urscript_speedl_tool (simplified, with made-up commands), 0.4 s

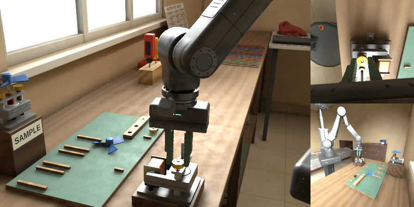R 48 346 610, 0 100 0, -97 0 25, 24. Base. Camera 466, 0 35 94, 100 0 0

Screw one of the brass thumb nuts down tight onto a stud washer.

speedl(in_tool([0.000, -0.003, 0.000, 0.00, 0.00, 2.10]), a=5)
rq_move(255)
set_base([0.000, 0.000, 0.000])
